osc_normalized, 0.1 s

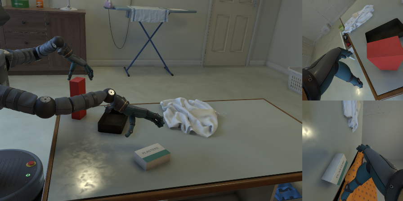R 697 -265 104, 26 -67 -69, 94 34 3, 96, tips 15 -36 106, 22 129 107, 5 131 109, -12 131 104, -30 124 85. L 432 230 185, 0 0 -100, -100 0 0, 96, tips 15 12 123, 21 -106 124, 4 -106 125, -13 -107 122, -28 -104 102. Camera 453 -1188 671, 25 88 -40, 97 -24 7

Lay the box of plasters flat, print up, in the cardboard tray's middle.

[0.024, -0.059, -0.016, -0.051, -0.010, 0.035, -1.00, 0.000, 0.000, 0.000, 0.000, 0.000, 0.000, 0.000, 0.000, 0.000, 0.000, 0.000, 0.000, 0.000, 0.000, 0.000, 0.000, 0.000, 0.000, 0.000, 0.000, 0.000, -1.00, 0.000, 0.000, 0.000, 0.000, 0.000, 0.000, 0.000, 0.000, 0.000, 0.000, 0.000, 0.000, 0.000, 0.000, 0.000]
